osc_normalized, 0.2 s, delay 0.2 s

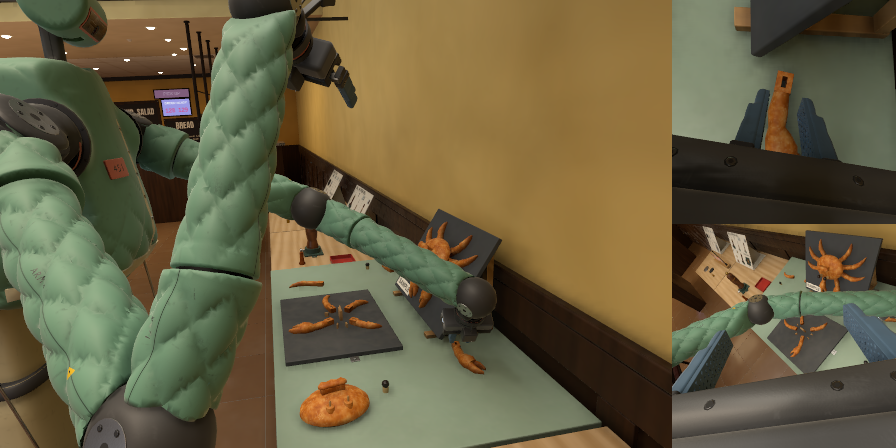R 586 -231 1520, 36 82 -45, 79 -52 -32, 110. L 916 -47 912, 9 60 -80, 99 -16 0, 29. Camera 527 -973 1469, 9 97 -24, 99 -11 -6

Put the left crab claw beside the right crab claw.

[0.000, -0.001, 0.000, 0.000, 0.000, 0.000, -1.00, 0.001, 0.001, -0.061, 0.000, 0.000, 0.000, 0.47]
